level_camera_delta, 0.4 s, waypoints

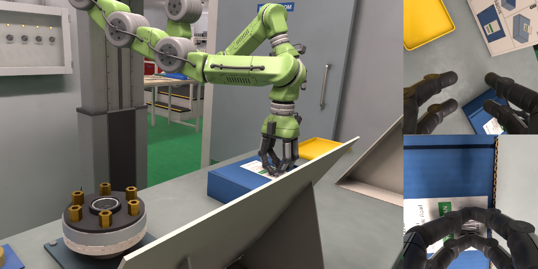R 214 307 785, 2 100 -2, 70 -3 -71, 0, tips 18 -4 145, 18 5 146, -18 5 146, -18 -5 145. L 311 126 1049, 32 91 -28, 27 -37 -89, 30, tips 18 23 146, 18 -23 147, -18 -23 147, -18 23 147. Base. Camera 1269, 1 27 96, 100 -5 0

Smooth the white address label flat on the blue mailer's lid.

R499488499501500501501t500495502i500504501m500504501r500496501 L503501498500500500499t500499500i500500500m500500500r500500500
